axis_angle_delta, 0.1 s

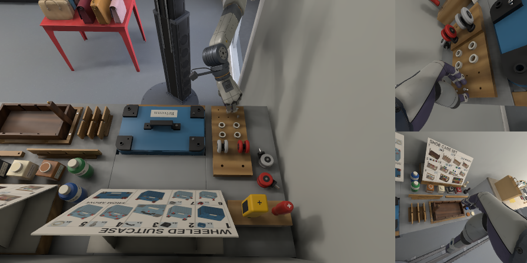R 446 68 466, 0 0 -100, 100 0 0, 96, tips 15 -12 123, 21 106 124, 4 106 125, -13 107 122, -28 104 102. L 143 550 37, -19 9 -98, -45 -89 0, 18, tips 15 -30 125, 24 -63 125, 6 -63 126, -9 -40 66, -21 -39 59. Base. Camera 618 762 723, -38 -30 -87, -63 78 1

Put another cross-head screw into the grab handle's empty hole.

right position: 0.0 0.0 0.0
left position: 0.0 0.0 -0.6; rotation: 0.81 -0.54 0.23 0.1; gripper: 1.8; thumb: 0.0 0.0 0.0; index: 0.0 0.0 0.0; middle: 0.0 0.0 0.0; ring: 0.0 0.0 0.0; little: 0.0 0.0 0.0
base: 0.0 0.0 0.0
